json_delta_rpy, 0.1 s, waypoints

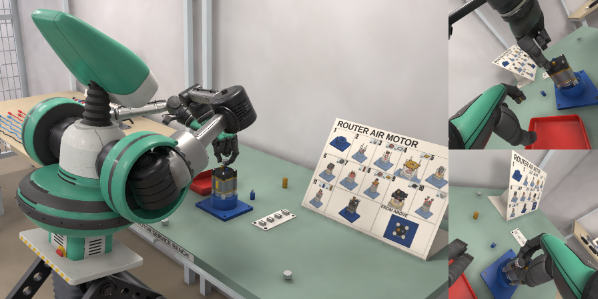R 496 30 154, 0 -1 -100, 34 -94 1, 16, tips 14 31 124, 24 63 126, 6 62 126, -10 43 56, -22 42 51. L 567 144 120, 15 -31 -94, -37 87 -34, 68, tips 15 -5 125, 24 -88 125, 6 -88 125, -10 -40 66, -22 -39 60. Base. Camera -512 -1039 722, 64 68 -34, 73 -68 1

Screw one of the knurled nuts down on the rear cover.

{"right": {"position": {"x": 1.3, "y": -0.9, "z": 6.2}, "rotation": {"roll": 0.0, "pitch": 0.1, "yaw": 22.0}, "grip": 0.25, "thumb": {"thumb_x": -0.4, "thumb_y": -4.5, "thumb_z": -0.1}, "index": {"index_x": -0.1, "index_y": 4.7, "index_z": 0.0}, "middle": {"middle_x": 0.0, "middle_y": 6.6, "middle_z": 0.1}, "ring": {"ring_x": 0.0, "ring_y": 0.0, "ring_z": 1.0}, "little": {"little_x": 0.7, "little_y": -0.9, "little_z": 0.8}}, "left": {"position": {"x": 0.2, "y": 0.1, "z": 1.9}, "rotation": {"roll": 0.2, "pitch": -0.1, "yaw": 0.7}, "grip": 0.72, "thumb": {"thumb_x": 0.1, "thumb_y": 0.8, "thumb_z": 0.0}, "index": {"index_x": 0.0, "index_y": -0.2, "index_z": 0.0}, "middle": {"middle_x": 0.0, "middle_y": 0.7, "middle_z": 0.0}, "ring": {"ring_x": 0.0, "ring_y": 0.0, "ring_z": 0.1}, "little": {"little_x": 0.2, "little_y": 0.0, "little_z": 0.0}}, "base": {"forward": 0.0, "left": -0.2, "turn_left": 0.0}}
